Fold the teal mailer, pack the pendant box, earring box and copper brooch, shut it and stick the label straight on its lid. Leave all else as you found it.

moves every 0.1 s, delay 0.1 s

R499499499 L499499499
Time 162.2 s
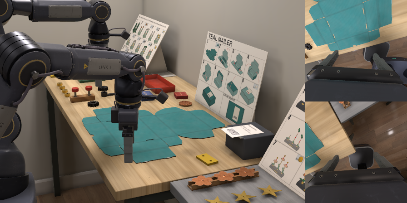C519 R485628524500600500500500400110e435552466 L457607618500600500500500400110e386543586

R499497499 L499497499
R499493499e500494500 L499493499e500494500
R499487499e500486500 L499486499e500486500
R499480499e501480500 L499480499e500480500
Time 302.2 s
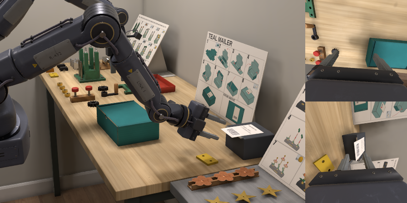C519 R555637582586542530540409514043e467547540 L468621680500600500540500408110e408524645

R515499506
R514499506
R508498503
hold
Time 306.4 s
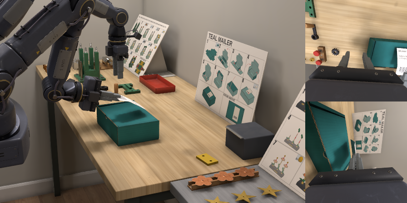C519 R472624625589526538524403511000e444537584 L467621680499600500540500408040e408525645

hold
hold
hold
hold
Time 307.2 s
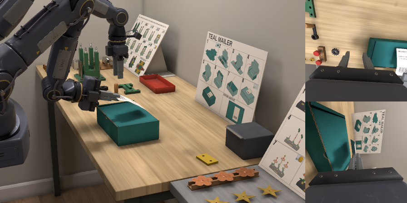C519 R472624625589526538524403511000e444537584 L467621680499600500540500408040e408525645

hold
R499509499 L509501479
R499518499 L518503458
R498521498 L522504449
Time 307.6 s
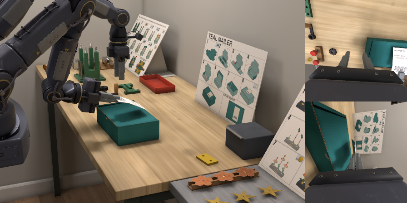C519 R472627625589526538524403511000e445538585 L470621674500600500540500408040e409525643

R495521498 L522503448
R494520497 L522503449
R494517497 L522504449
R497509498 L520507452
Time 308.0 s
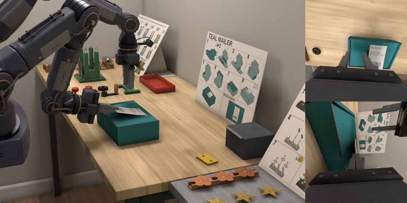C519 R470635624589526538524403511000e446547591 L480623653499600500540500408040e413528632

R498503500 L519510454e513518475
L515518466
L510527476
L505529485
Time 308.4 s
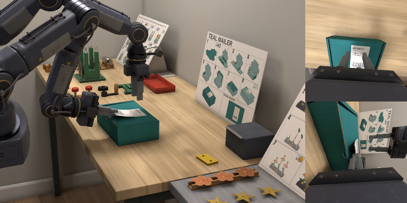C519 R470637624589526538524403511000e446550593 L488630635499600500540501408040e418535622

L503527491
L501521496
L500515498
L499507499
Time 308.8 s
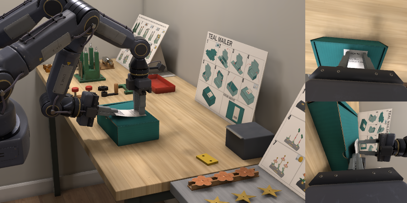C519 R470637624589526538524403511000e446550593 L489640632499600500540500408040e422542620

L499505500
hold
hold
R499498499500500500512
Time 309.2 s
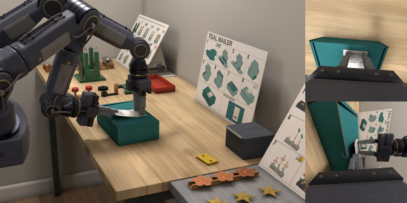C519 R470637624589526538524403511000e446550592 L489640632500600500540500408039e422542621

R499496499
R499496499
R498497499
R494496497
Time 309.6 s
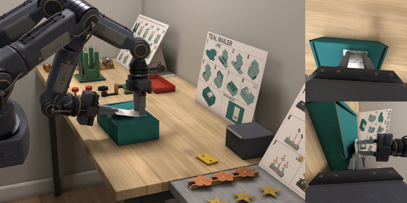C519 R470636624589526538524403511000e446549592 L489640632500600500540500408039e423542621

R489495495e500499500
R478492490e497499502
R475488485e495496503
R489486474e501491493
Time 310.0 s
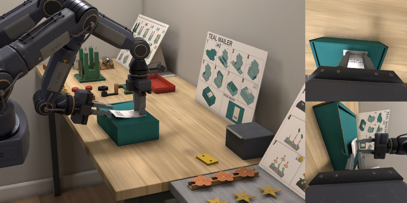C519 R464634621588526539524403511012e446548592 L489640632500600500540500408040e423542620

R508485462e509486480 L499504500
R519485456e514483470 L499498500
R521485456 L496492499
R522484454 L480491492
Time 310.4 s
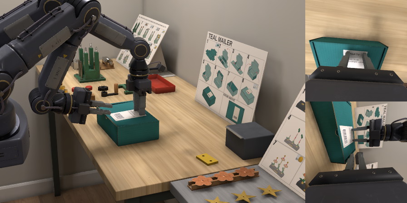C519 R467628605588526539524403511012e448543585 L489640632499600500540500408040e422542621

R521484454 L465494485
R520485456 L473501488
R520486459e506481456 L490507496
R513491474e503488469 L499509501
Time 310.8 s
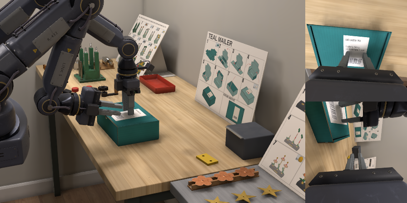C519 R477621586589526539524403511012e452534569 L479639627500600500540500408040e417534617

R504497491e501496489 L500508501
R499499500 L499505501
L498504501
L498498501
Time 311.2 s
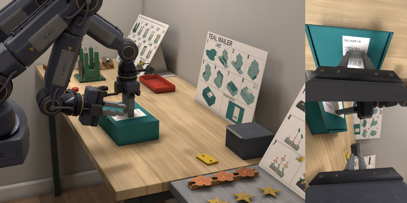C519 R479620581589526539524403511012e453531561 L480641627500600500540500408040e418535617

L496492500
L482490494
R498499500 L469495487e483482489
L475502489e489489490
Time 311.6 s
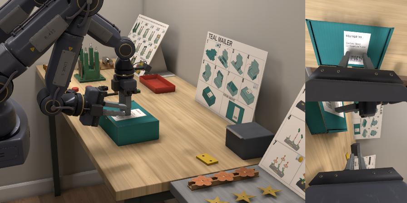C519 R479620581589526538524403511012e453531561 L475639626500600500540500408040e415532617

L491507497
L499509500
L500508500
hold
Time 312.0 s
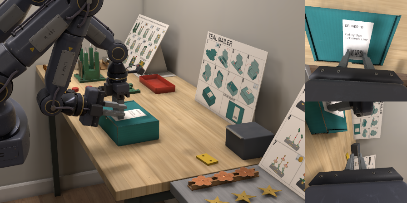C519 R479620581589526538524403511012e453531561 L471641624500600500540500408040e413530614

L499505500
hold
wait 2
R509494485500500500540 L498487501500500500520
R519488470500500500540 L496470504
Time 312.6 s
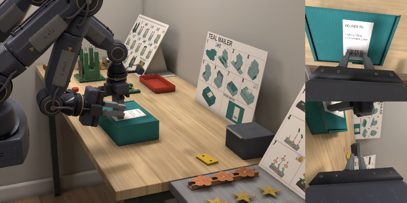C519 R479620581589526538524403511012e453531561 L471641624500600500540500408040e413530614

R521484463501500500540 L488464514
R520485464500500500540 L479470527
R521486465500500500530 L473478538
R520487467 L470484543
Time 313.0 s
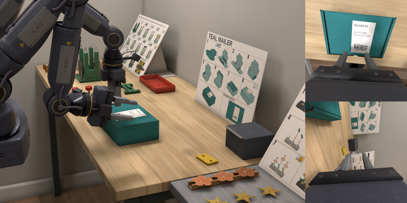C519 R488615567589526538524403510045e448522545 L466629630500600500540500408060e406521618

R512491479 L469487544e482484522
R504496492 L469487543
L469486543
L468486544
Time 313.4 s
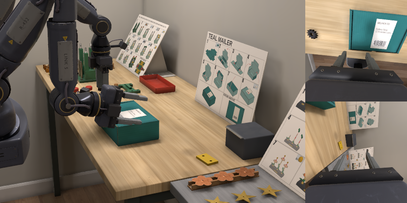C519 R494611557588526539524403510060e443518536 L454623648500600500540500408060e397514629

L468487544
L469487543
L469486544
L471488539
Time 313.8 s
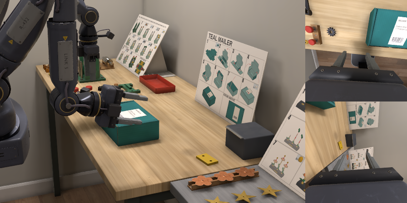C519 R494611558589526538524403510060e443518536 L441617667500600500540500408060e387508640

L482492524
L493497508
hold
hold
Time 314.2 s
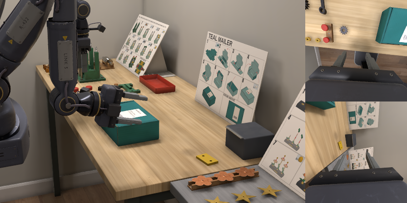C519 R494611558589526538524403510060e443518536 L433614678500600500540500408060e381506645

hold
hold
R498499500
R498499501
hold
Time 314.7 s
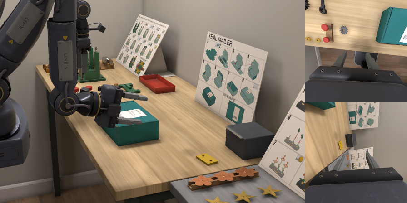C519 R494611558589526538524403510060e443518536 L433614678500600500540500408060e381506645

hold
hold
hold
hold
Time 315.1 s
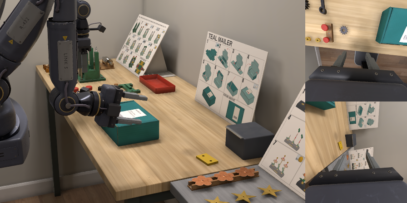C519 R494611558589526538524403510060e443518536 L433614678500600500540500408060e381506645

hold
hold
hold
hold
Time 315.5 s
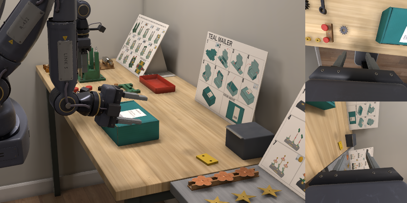C519 R494611558589526538524403510060e443518536 L433614678500600500540500408060e381506645

done
